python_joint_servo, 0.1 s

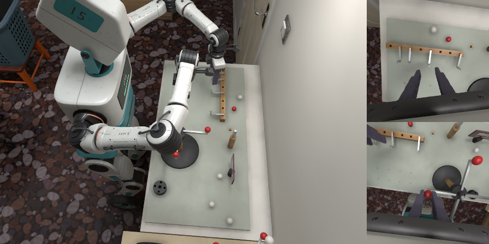R joints 113 12 -92 96 -61 91 -96, 360 11 257, -10 0 -99, -1 -100 0, 23. L joints 100 43 -99 92 -82 88 -117, 500 223 158, 0 -1 -100, 25 -97 1, 44. Torso joints 380. Base. Camera 414 -648 1235, -4 50 -87, 100 6 0
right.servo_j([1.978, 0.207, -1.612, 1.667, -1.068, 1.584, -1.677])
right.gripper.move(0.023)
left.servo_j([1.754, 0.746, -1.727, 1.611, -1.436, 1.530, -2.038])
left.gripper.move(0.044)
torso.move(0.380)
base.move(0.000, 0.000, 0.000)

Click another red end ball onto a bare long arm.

right.servo_j([1.975, 0.207, -1.614, 1.669, -1.070, 1.581, -1.675])
right.gripper.move(0.000)
